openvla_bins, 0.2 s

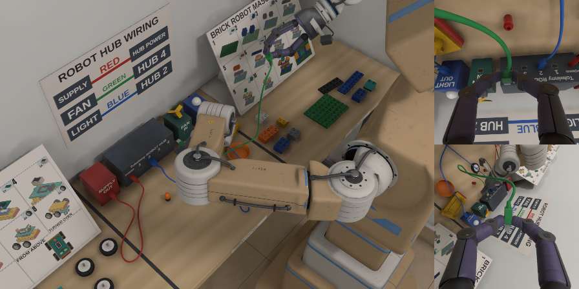R 134 -230 1158, -78 57 26, -53 -38 -75, 5, tips 0 -9 145, 0 13 146. L -94 5 1347, -44 17 88, -70 55 -45, 8, tips 0 13 145, 0 -12 146. Base. Camera 1152, -1 -62 -78

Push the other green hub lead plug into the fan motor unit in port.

128 128 128 128 128 128 0 128 128 128 128 128 128 123 135 141 127 128 127 0 128 128 128 128 128 128 128 128 128
